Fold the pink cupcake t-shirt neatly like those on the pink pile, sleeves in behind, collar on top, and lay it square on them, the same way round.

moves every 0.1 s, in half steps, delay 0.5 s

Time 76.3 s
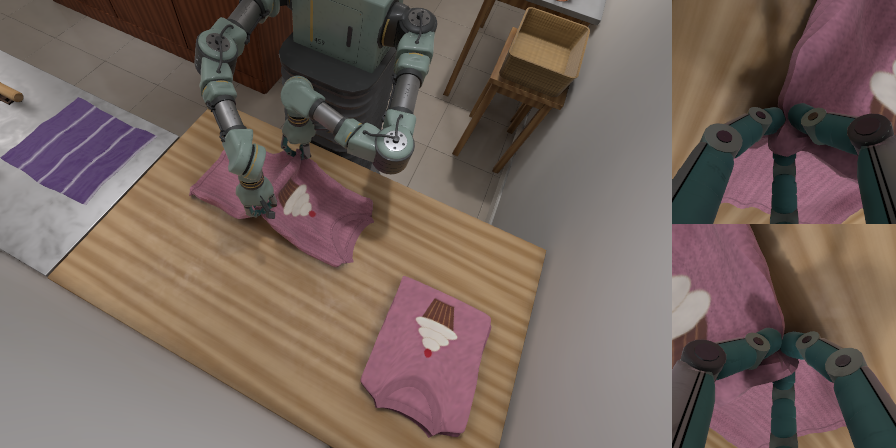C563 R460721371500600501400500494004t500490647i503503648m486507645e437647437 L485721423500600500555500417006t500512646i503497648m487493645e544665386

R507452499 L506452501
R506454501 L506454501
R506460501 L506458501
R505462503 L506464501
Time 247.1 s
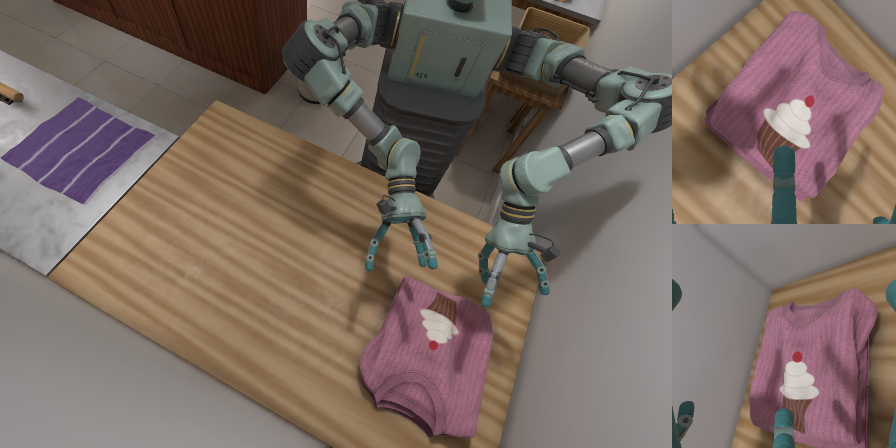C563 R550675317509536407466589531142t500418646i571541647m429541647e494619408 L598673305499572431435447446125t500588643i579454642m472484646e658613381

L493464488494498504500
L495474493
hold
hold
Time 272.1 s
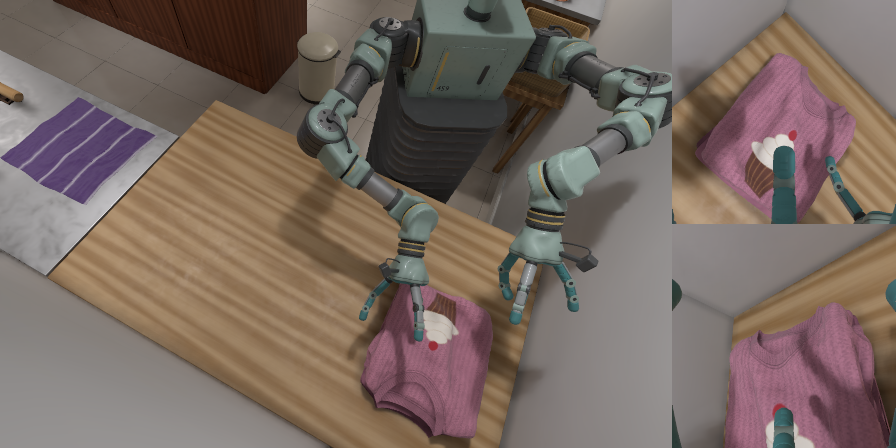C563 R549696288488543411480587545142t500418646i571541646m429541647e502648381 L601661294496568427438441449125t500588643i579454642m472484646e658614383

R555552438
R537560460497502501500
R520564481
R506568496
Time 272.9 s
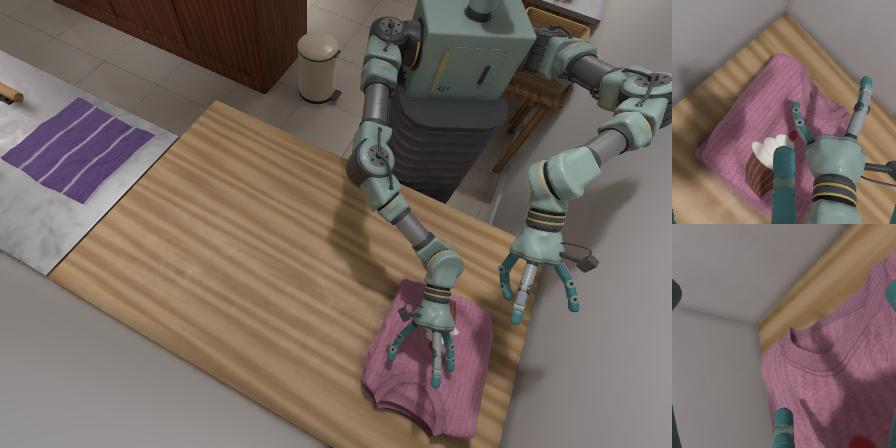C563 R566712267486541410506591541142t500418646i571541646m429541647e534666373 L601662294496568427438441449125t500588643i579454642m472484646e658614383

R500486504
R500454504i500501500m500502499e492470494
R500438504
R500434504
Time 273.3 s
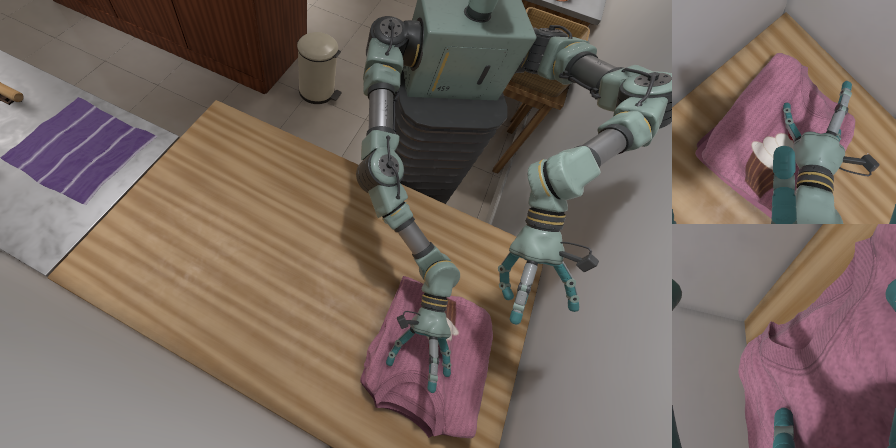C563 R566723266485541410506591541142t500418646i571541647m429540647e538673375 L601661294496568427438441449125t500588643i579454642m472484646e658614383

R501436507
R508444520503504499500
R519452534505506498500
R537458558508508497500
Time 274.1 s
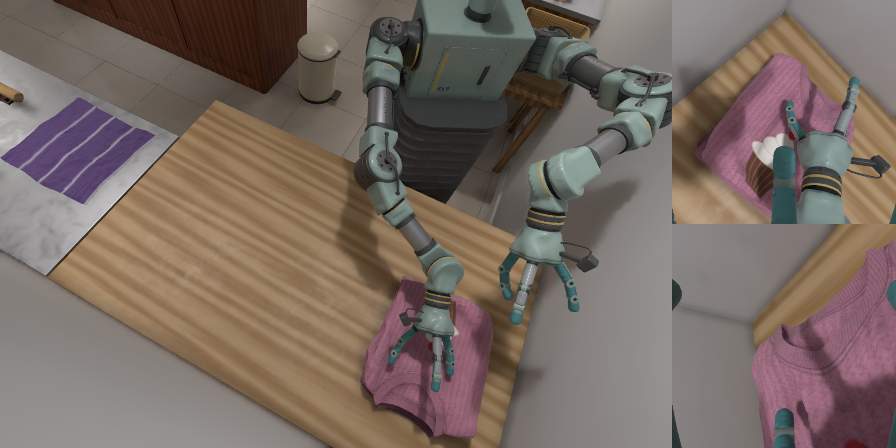C563 R566713267485542410507591541142t500418646i571541646m429541646e533664373 L601661294496568427438441449125t500588643i579454642m472484646e658614383

R563502599510510498500e528502498
R564514598510510498500e537508498
R559526595510510498500
R548532579510510498500
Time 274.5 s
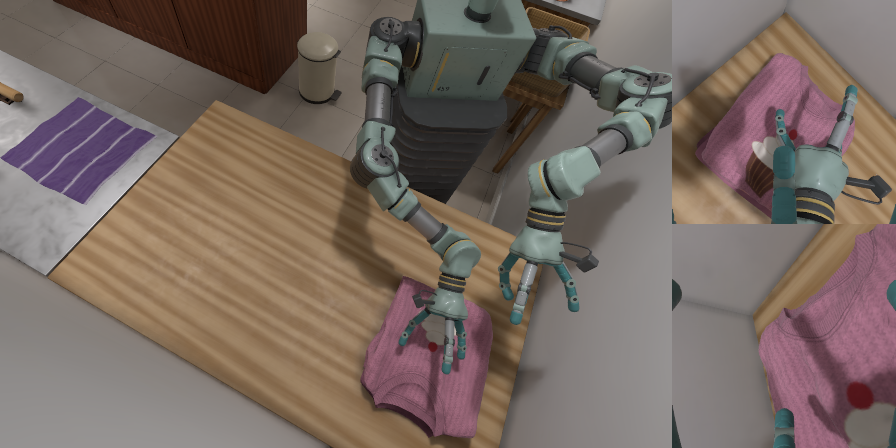C563 R574707279481546413510589545142t500418646i571541646m429541646e532661373 L601661294496568427438441449125t500588643i579454642m472484646e658614383

R537536560510508498500
R522542537508506497500
R510550520
R503556508
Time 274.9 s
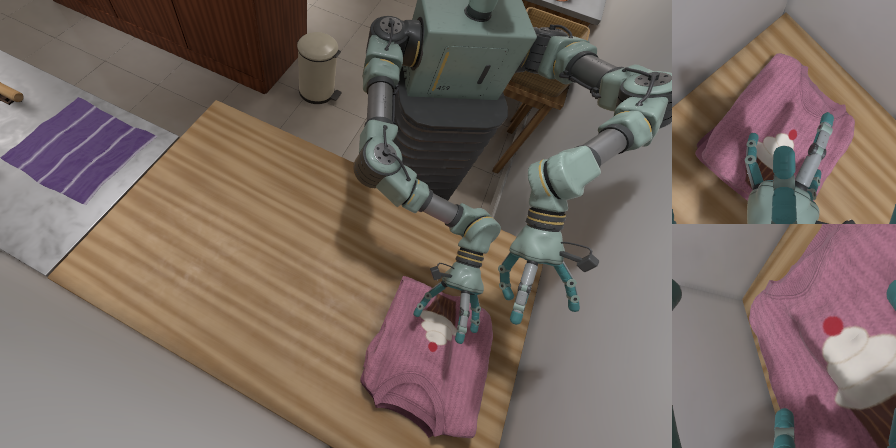C563 R582708293478550417513586549142t500418646i571541646m429541646e534661373 L601661294496568427438441449125t500588643i579454642m472484646e658614383

R500560504
R501558503
R498552504
R499534502
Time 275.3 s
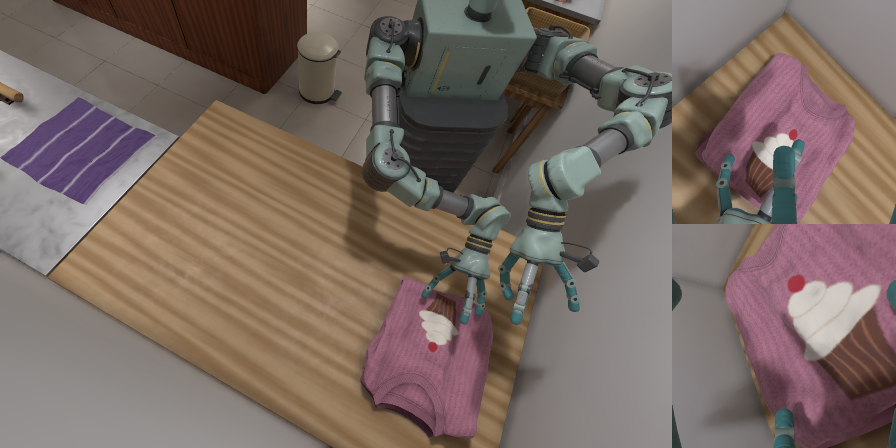C563 R589714304475555420516583553142t500418646i571541646m429541646e539665373 L601661294496568427438441449125t500588643i579454642m472484646e658614383

hold
hold
R498500504
hold
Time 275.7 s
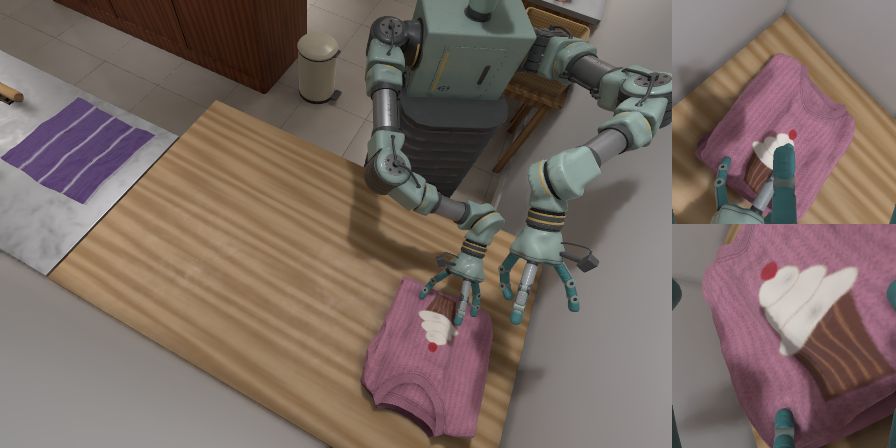C563 R590724305474556421517583553142t500418646i571541646m429541646e541671374 L601661294496568427438441449125t500588643i579454642m472484646e658614383

hold
R499482502m500500501
R499466502
R499448502
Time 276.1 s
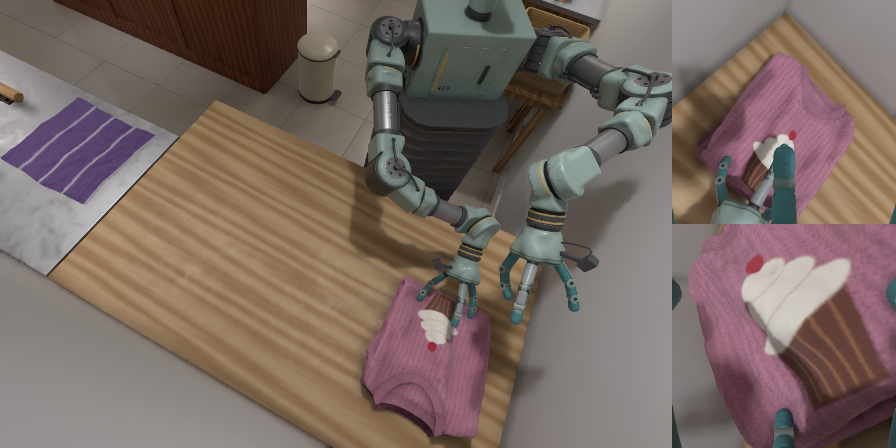C563 R590728305474556421517583553142t500418646i571540647m429541646e542673375 L601661294496568427438441449125t500588643i579454642m472484646e658614383

R501438503
R501432503
R498428504e493456492
R487432509499498502500m500500499
R470432517497496501500
R449438528497494501500
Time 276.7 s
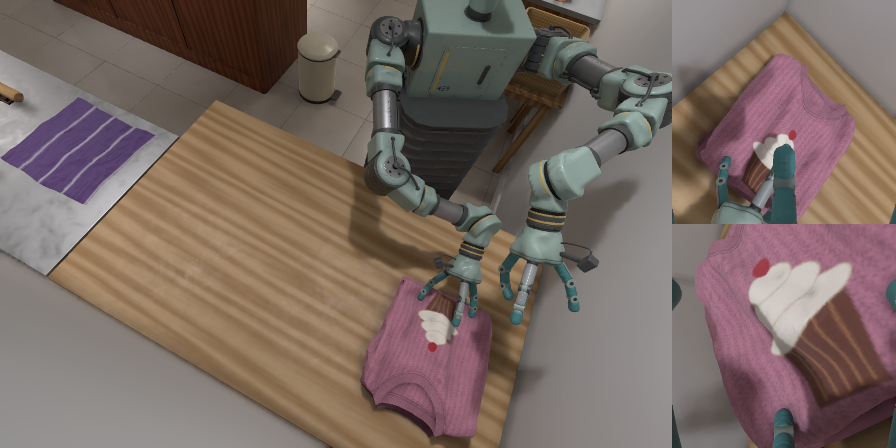C563 R589724305474556421517583553142t500418646i571541647m429541647e540670374 L601661294496568427438441449125t500588643i579454642m472484646e658614383

R429438537496492500500
R416440541495492502500
R409440545495490502500
R412440544494484508500
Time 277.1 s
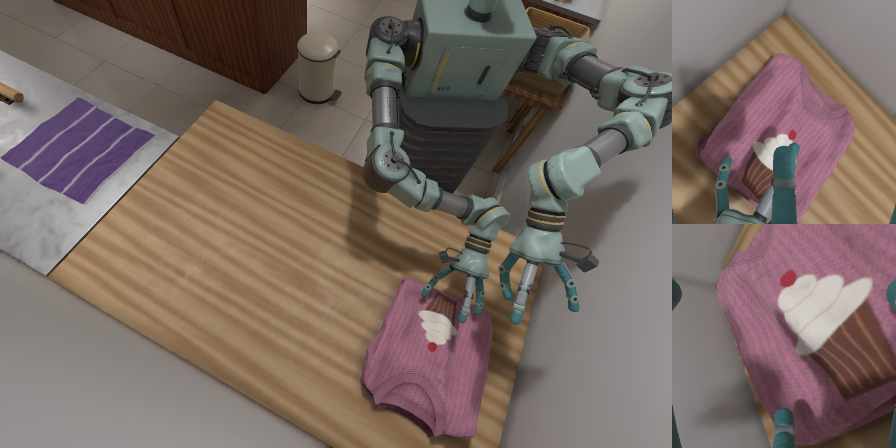C563 R589713305475556421517583553142t500418646i571541647m429541647e537663373 L601661294496568427438441449125t500588643i579454642m472484646e658614383

R418440540493476514500
R423440536490468520500
R424440532487466523500
R425442531487466523500
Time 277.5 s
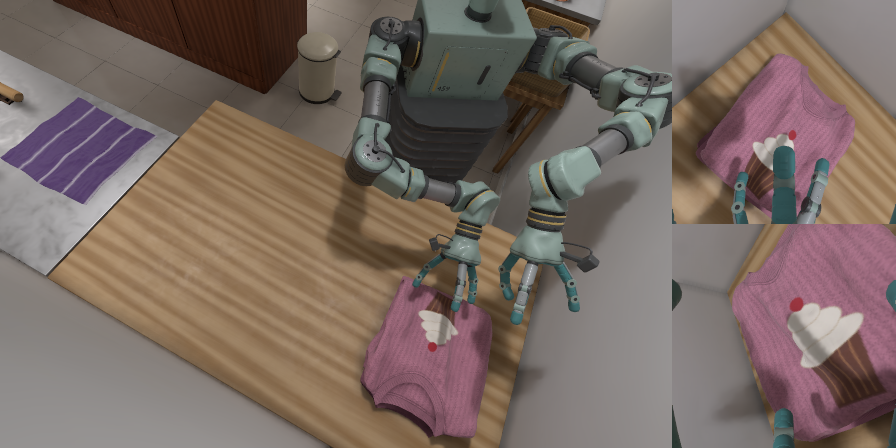C563 R580704309478554419515584552142t500418646i571541647m429541646e526659374 L601661294496568427438441449125t500588643i579454642m472484646e658614383

R428444530487466523500
R432446525490468522500
R438450523490470520500
R444454520489472517500
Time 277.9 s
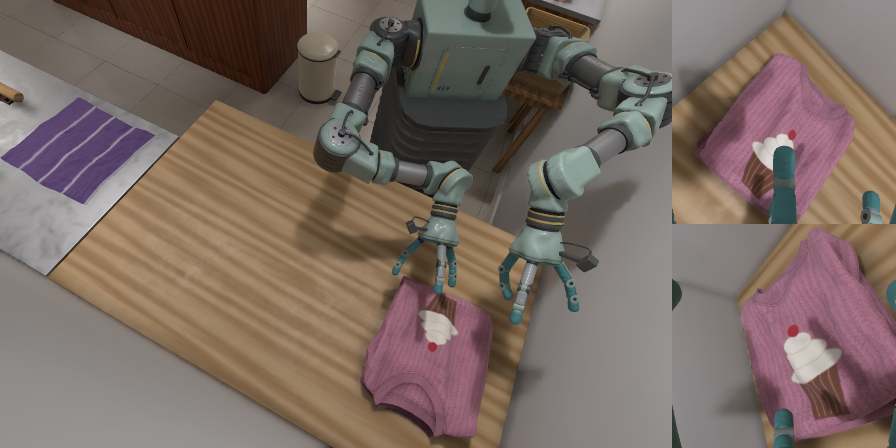C563 R564694316486549414501587549142t500418646i571541647m429541646e502652381 L601661294496568427438441449125t500588643i579454642m472484646e658614383

R449460518490474515500
R455464516492478512500
R463470513495482511500
R478478509
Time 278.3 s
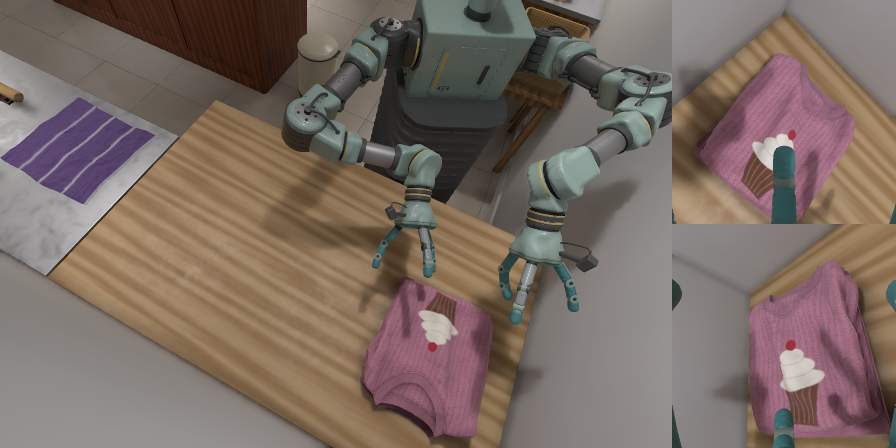C563 R554686319496542409484589542142t500418646i571541647m429541646e489648388 L601661294496568427438441449125t500588643i579454642m472484646e658614383

R490488506
R498494504499498502500
hold
hold
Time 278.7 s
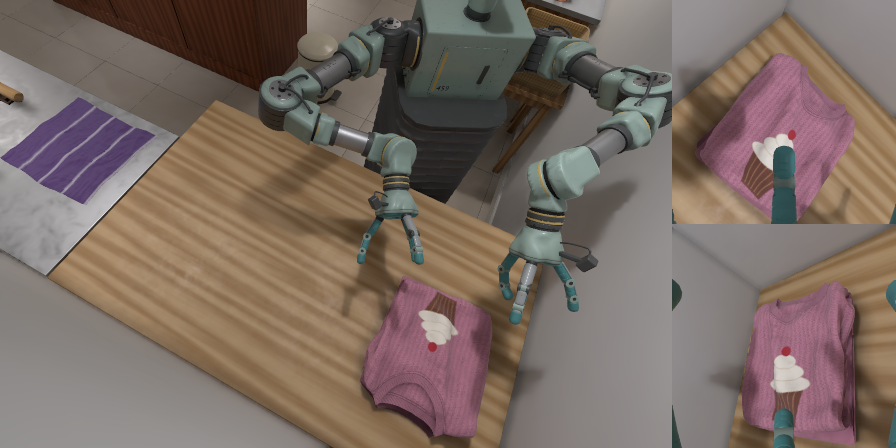C563 R545679322506537407470589534142t500418646i571541647m429541646e477645400 L601661294496568427438441449125t500588643i579454642m472484646e658614383

hold
L501494512t500488503i487508505m462478500
L499490520t500494503i492505505m460476501
L499486530498498499500
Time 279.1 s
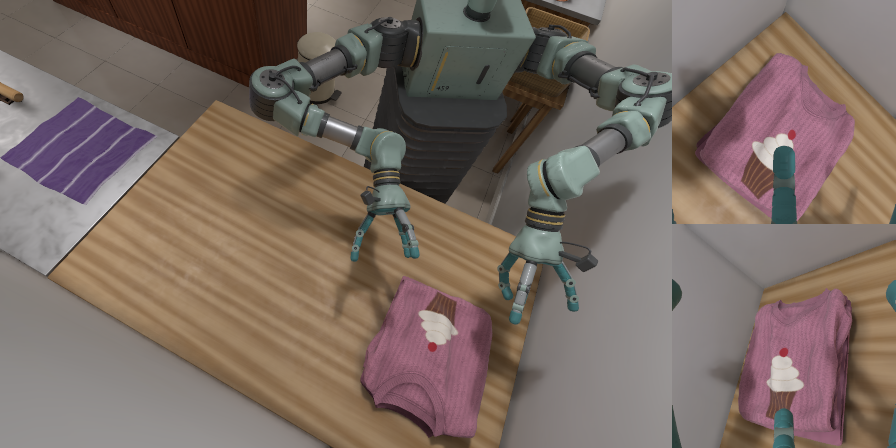C563 R542677323509536407466589531142t500418646i571541647m429541646e473644404 L601661294496568427438441449125t500588643i579454642m472484646e658614383

L498482537t500501501m482489497
L495480542499496497500
L494478544m496498499
L493480546
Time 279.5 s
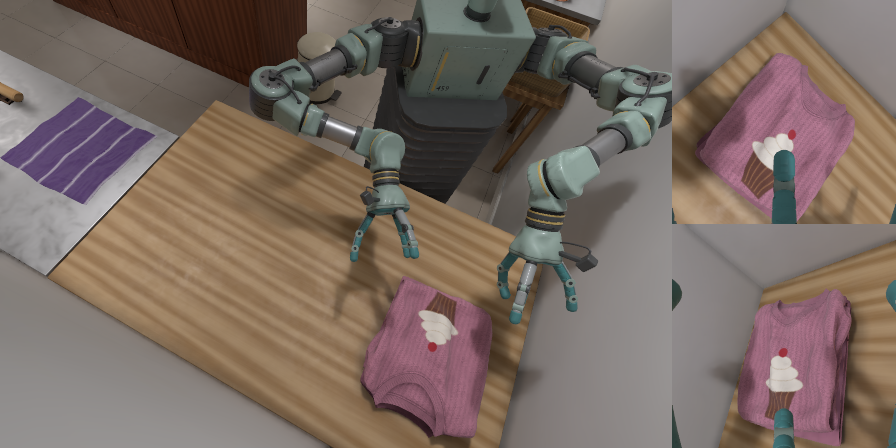C563 R542677323509536407465588531142t500418646i571541647m429541646e472644404 L601661295496568427438441449134t500581646i571459645m447470650e658614383

L493478546501498498500
R504496502 L495480547501496498500
L495478547
L494480544
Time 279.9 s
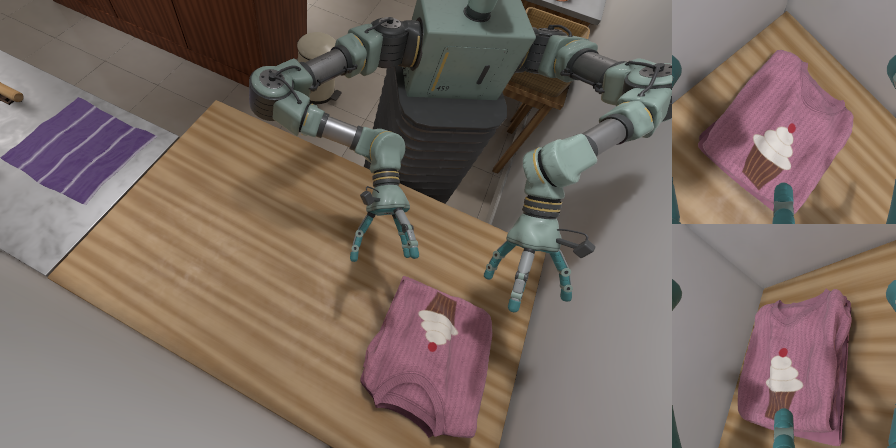C563 R542677323509536407465588531142t500418646i571541647m429541646e472644404 L600659301498567426438441448142t500582647i571459647m430459647e659610385

L493480541498498499500
L496484536
L496486531499498497500
hold
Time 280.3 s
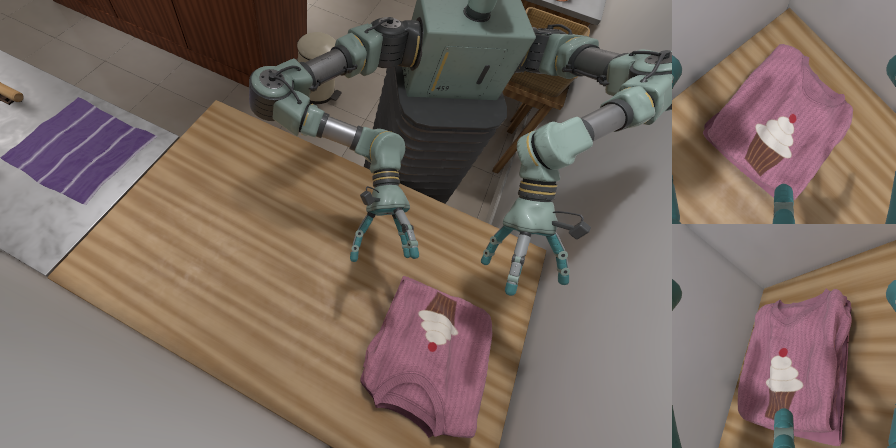C563 R542677323509536407465588531142t500418646i571541647m429541646e473644404 L599656308500567426438442447142t500582647i571459647m429459647e659605387

L501494512
hold
hold
hold
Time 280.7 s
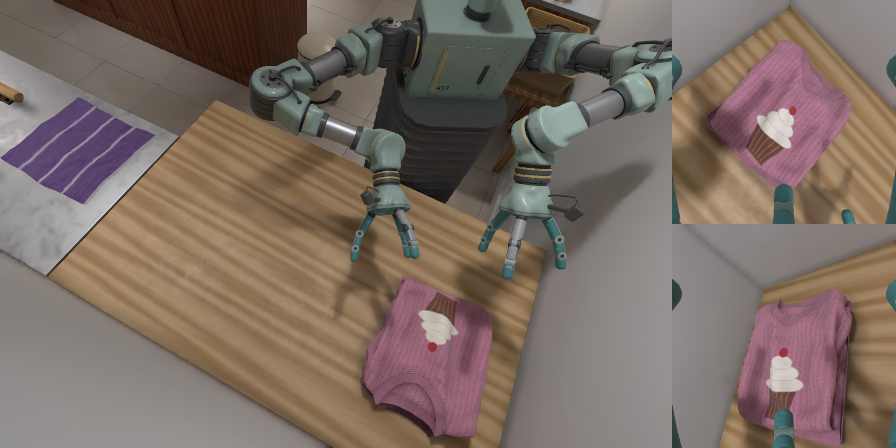C563 R542677323509536407465588531142t500418646i571541647m429541646e473644404 L597653313501567426438442447142t500582647i571459647m429459647e659602389

L503496504
hold
L503496504
L505496504
hold
L505496503
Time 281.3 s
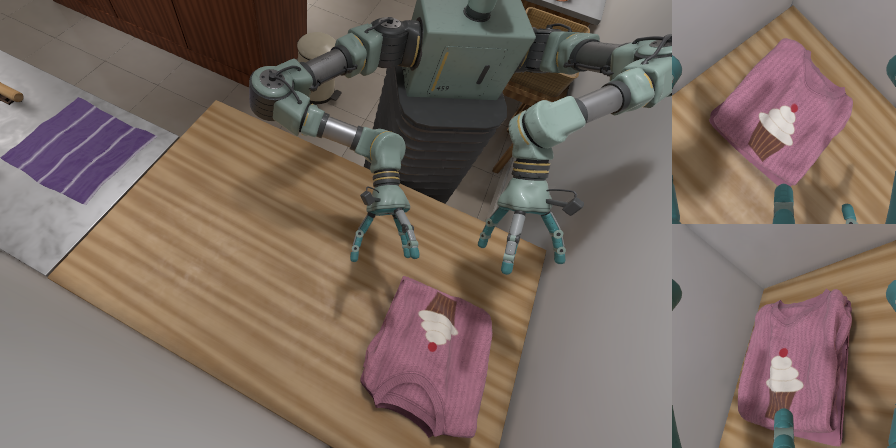C563 R542677323509536407465588531142t500418646i571541647m429541646e473644404 L597653315502567426438443446142t500582647i571459647m429459647e658601390

hold
hold
hold
hold
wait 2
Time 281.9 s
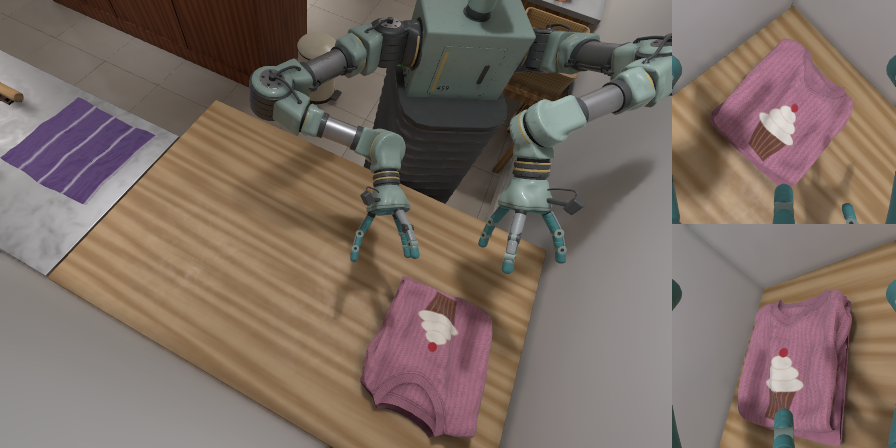C563 R542677323509536407465588531142t500418646i571541647m429541646e473644404 L597652315502567426438443446142t500582647i571459647m429459647e659600390

hold
hold
hold
hold
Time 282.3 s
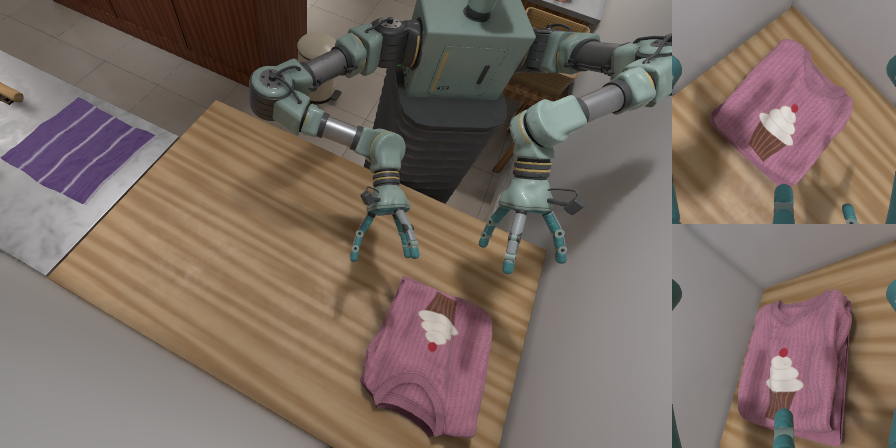C563 R542677323509536407465588531142t500418646i571541647m429541646e473644404 L597652315502567426438443446142t500582647i571459647m429459647e659600390

hold
hold
hold
hold
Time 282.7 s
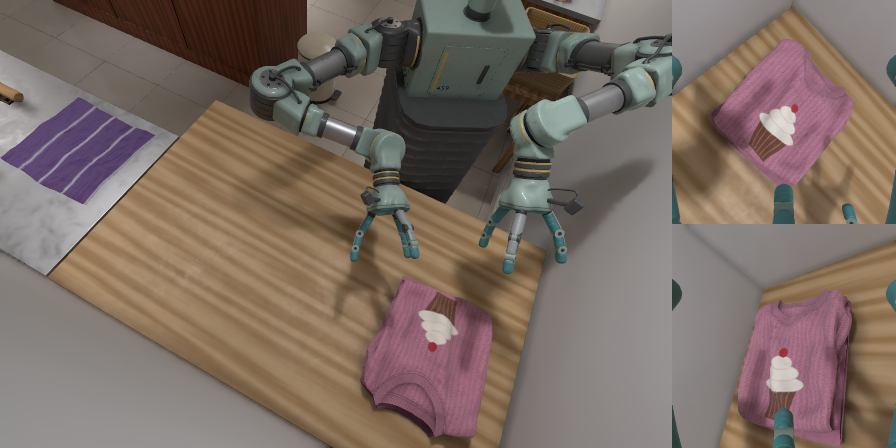C563 R542677323509536407465588531142t500418646i571541647m429541646e473644404 L597652315502567426438443446142t500582647i571459647m429459647e659600390

done
